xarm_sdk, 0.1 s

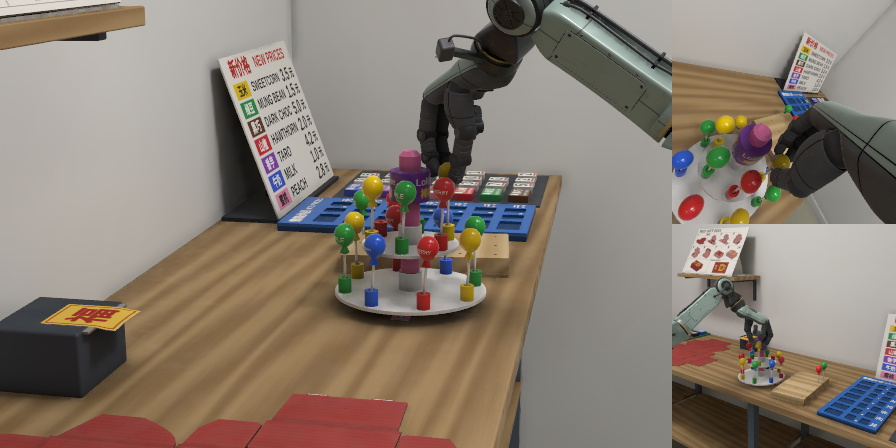R 604 -126 1037, 5 -2 -100, 64 -76 5, 20, tips 19 37 148, 30 76 150, 8 76 150, -13 51 67. Base. Camera 317 1330 1324, 28 -93 -24, -96 -29 -2
arm.set_servo_cartesian([603.9, -126.4, 1037.0, 177.0, -1.3, 40.2])
arm.set_gripper_position(148)
arm.move_thumb(19.5, 36.7, 148.5)
arm.move_index(30.4, 75.5, 149.6)
arm.move_middle(7.7, 76.1, 149.7)
arm.move_ring(-13.4, 51.5, 67.3)
base.move(0.0, 0.0, 0.0)

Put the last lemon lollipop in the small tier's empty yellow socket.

arm.set_servo_cartesian([605.0, -129.2, 1027.9, 177.0, -1.3, 40.2])
arm.set_gripper_position(38)
arm.move_thumb(20.5, 44.7, 146.5)
arm.move_index(30.4, 72.5, 148.6)
arm.move_middle(7.7, 71.1, 147.7)
arm.move_ring(-13.4, 51.5, 67.2)
